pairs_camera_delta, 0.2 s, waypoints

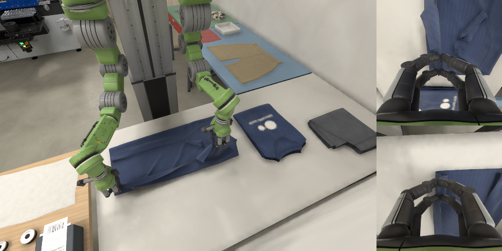R -321 268 738, 1 62 78, -36 -73 58, 0, tips 19 -8 145, 18 3 142, -18 6 144, -18 -7 144. L 139 73 797, 1 63 78, -36 -72 59, 0, tips 18 8 144, 18 -7 144, -18 -8 144, -18 7 144. Base. Camera 817, -1 -63 -78

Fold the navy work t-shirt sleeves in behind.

R: position x=+4 y=+9 z=-7 rotation rx=-0.1 ry=+0.0 rz=+0.0 thumb thumb_x=+0 thumb_y=+25 thumb_z=-15 index index_x=+0 index_y=-29 index_z=-21 middle middle_x=+0 middle_y=-33 middle_z=-23 ring ring_x=+0 ring_y=+33 ring_z=-23 | L: position x=+5 y=+9 z=-6 rotation rx=-0.1 ry=+0.1 rz=+0.0 thumb thumb_x=+0 thumb_y=-23 thumb_z=-14 index index_x=+0 index_y=+32 index_z=-21 middle middle_x=+0 middle_y=+34 middle_z=-23 ring ring_x=+0 ring_y=-33 ring_z=-22 | base forward=-10 left=+0 turn_left=+0.0
